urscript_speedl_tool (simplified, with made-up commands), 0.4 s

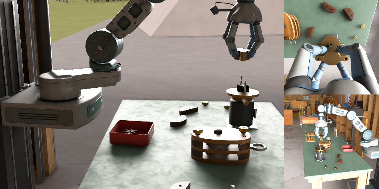R 328 197 1271, -1 100 0, 77 1 64, 48, tips 0 -33 157, 34 0 157, 0 34 157, -33 0 157. Base. Camera 449, 0 26 97, 100 0 0

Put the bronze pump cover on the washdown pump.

speedl(in_tool([-0.024, 0.001, 0.015, 0.00, 0.00, 0.00]), a=5)
rq_move(203)
set_thumb([0.000, 0.000, 0.000])
set_index([0.000, 0.000, 0.000])
set_middle([0.000, 0.000, 0.000])
set_ring([0.000, 0.000, 0.000])
set_base([0.000, 0.000, 0.000])
